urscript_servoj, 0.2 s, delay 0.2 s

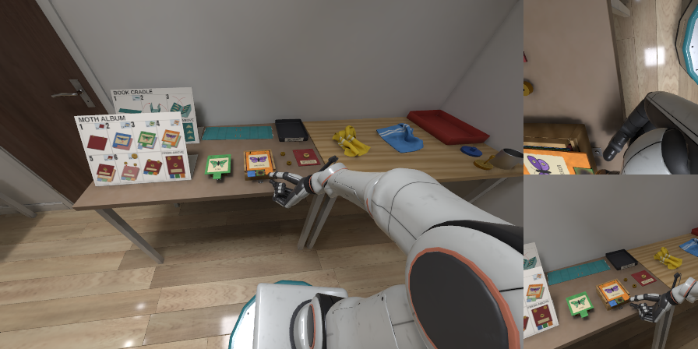R joints 6 -9 139 50 50 60, 535 143 61, 58 80 -14, -7 -12 -99, 4, tips 21 48 177, 22 85 178, 9 62 106, -14 57 94, -30 56 84. Torso joints 304. Base. Camera 21 161 594, 71 4 -70, 6 -100 0
servoj([0.1060, -0.1590, 2.4344, 0.8713, 0.8733, 1.0526])
rq_move(247)
set_thumb([0.021, 0.048, 0.177])
set_index([0.022, 0.085, 0.178])
set_middle([0.009, 0.062, 0.106])
set_ring([-0.014, 0.057, 0.094])
set_little([-0.030, 0.056, 0.084])
set_torso([0.304])
set_base([0.000, 0.000, 0.0000])

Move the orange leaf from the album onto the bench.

servoj([0.0607, -0.0606, 2.3581, 0.9197, 0.8263, 1.0589])
rq_move(248)
set_little([-0.030, 0.055, 0.085])
